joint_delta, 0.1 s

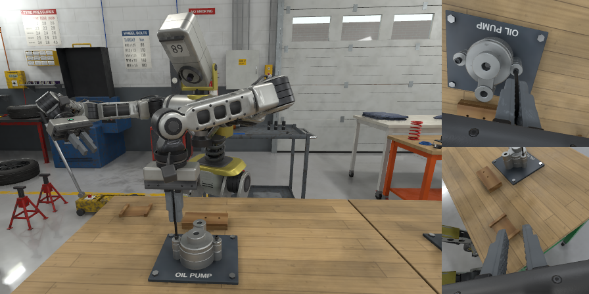R joints 86 55 -74 94 -53 70 -53, 470 -131 212, 0 77 -64, 100 0 0, 21. L joints 110 37 -118 78 -71 79 58, 527 240 116, -1 0 -100, 39 -92 -1, 5. Torso joints 341. Base. Camera 911 562 404, -85 -45 -26, -47 88 -1

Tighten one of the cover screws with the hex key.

R500500500499500500500500 L483511530500480511236495
